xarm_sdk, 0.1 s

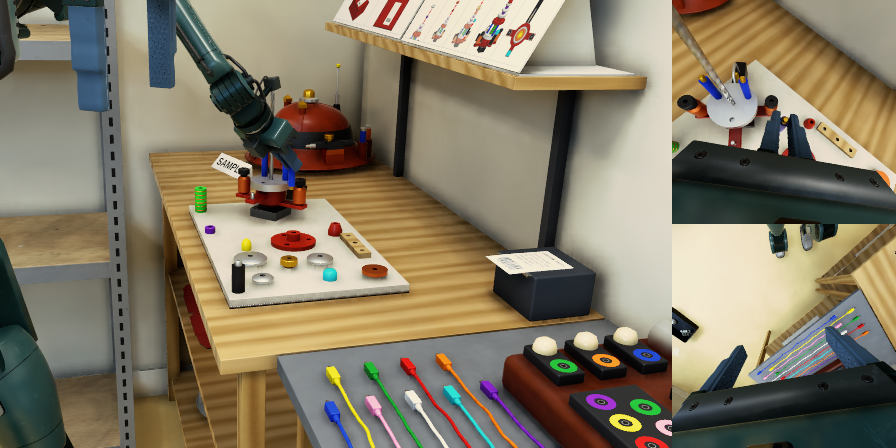R 381 -169 1176, 0 0 -100, 0 100 0, 110. L 308 642 909, 36 61 -71, 86 -51 0, 12. Base. Camera 659 -739 1273, -18 93 -32, 98 20 4
right.set_servo_cartesian([381.0, -168.7, 1176.1, 180.0, 0.0, 180.0])
right.set_gripper_position(850)
left.set_servo_cartesian([307.6, 642.5, 909.4, -179.9, -45.0, 59.3])
left.set_gripper_position(91)
base.move(0.0, 0.0, 0.0)

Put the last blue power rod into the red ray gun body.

right.set_servo_cartesian([381.0, -168.8, 1176.1, 180.0, 0.0, 180.0])
left.set_servo_cartesian([268.0, 665.9, 921.4, -179.8, -45.0, 59.3])
left.set_gripper_position(58)
base.move(-0.1, 0.1, 0.0)
